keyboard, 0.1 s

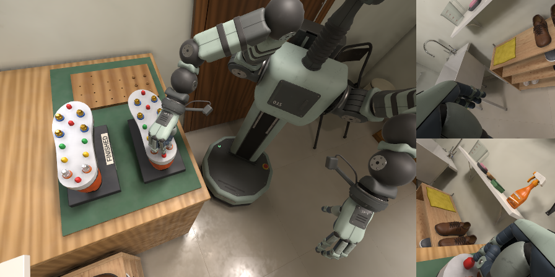R -46 536 279, -5 95 -30, -48 -29 -83, 0, tips 18 37 68, 15 40 104, 5 37 63, -9 34 56. L 351 487 76, 0 100 0, 38 0 92, 81, tips 13 10 103, 18 -89 104, 3 -89 105, -11 -90 102. Base. Camera 737, 13 84 52, 99 -15 0

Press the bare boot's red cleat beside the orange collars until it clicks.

R> f3
